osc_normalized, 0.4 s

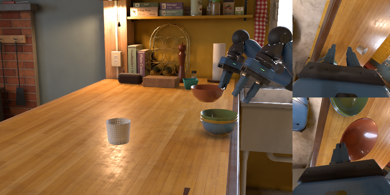R 502 -61 1097, 30 16 -94, 79 50 35, 4. L 425 327 1132, 50 15 -85, 81 28 52, 36. Camera 443 1503 1368, 25 -95 -21, -97 -25 -1

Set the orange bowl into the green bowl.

[-0.222, 0.533, 0.033, 0.003, -0.018, -0.174, 1.00, 0.000, -0.001, 0.000, 0.000, 0.000, 0.000, 0.23]
